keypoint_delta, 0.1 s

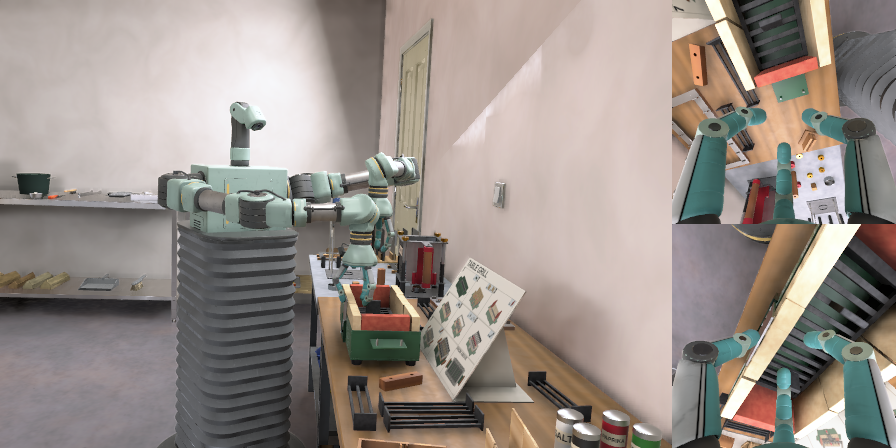R 76 391 1543, 0 100 -3, 100 1 6, 56, tips 0 -39 146, 30 17 147, -30 17 147. L 132 278 1748, 0 100 0, -96 0 -28, 47, tips 0 32 146, 27 -16 147, -27 -16 146. Base. Camera 517, 1 12 99, 100 -4 0

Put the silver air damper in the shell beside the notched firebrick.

R499518500504499500496499500t500504500i500500500m500500500 L500500500505500502496500499t500501500i500500500m500500500 B500500500
